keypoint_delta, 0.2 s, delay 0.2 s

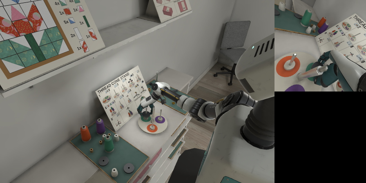R 69 878 905, 0 100 0, -99 0 -12, 51, tips 15 13 124, 24 79 126, 6 80 125, -10 43 56, -22 42 51. Base. Camera 941, 1 61 80, 100 -1 0

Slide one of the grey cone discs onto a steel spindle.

R500521500485500498515500502t500512499i499494499m501494499r500500500l501499501 B500500500
